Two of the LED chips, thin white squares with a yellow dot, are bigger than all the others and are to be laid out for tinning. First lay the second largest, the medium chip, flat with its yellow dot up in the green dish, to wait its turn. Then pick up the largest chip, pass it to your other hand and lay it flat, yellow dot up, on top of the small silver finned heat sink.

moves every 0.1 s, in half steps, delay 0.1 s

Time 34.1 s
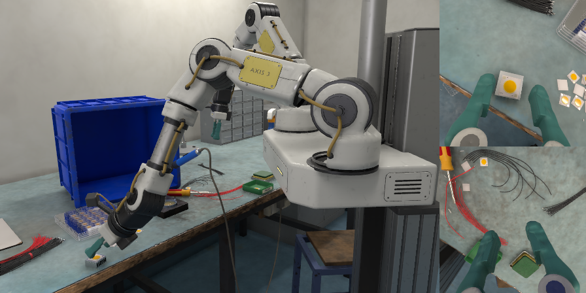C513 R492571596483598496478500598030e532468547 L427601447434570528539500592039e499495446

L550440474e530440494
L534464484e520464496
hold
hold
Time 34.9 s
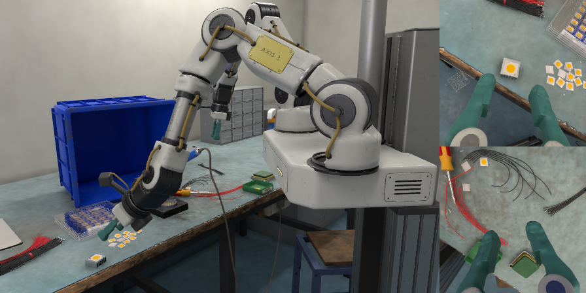C513 R492571596483598496478500598030e532468547 L435591443434570528539500592039e504487446

L502498498
hold
hold
hold
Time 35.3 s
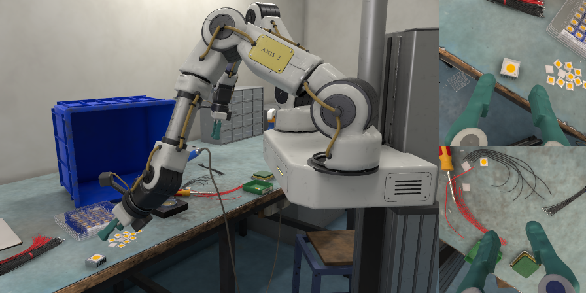C513 R492571596483598496478500598030e532468547 L435591443434570528539500592039e504487446

hold
hold
hold
hold
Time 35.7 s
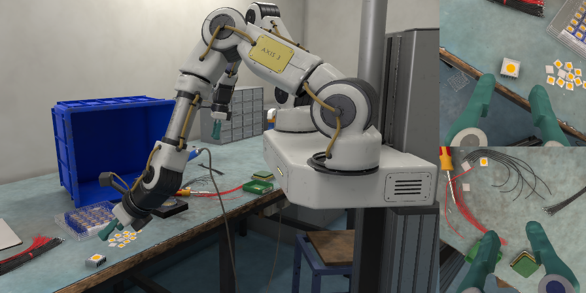C513 R492571596483598496478500598030e532468547 L435591443434570528539500592039e504487446

done
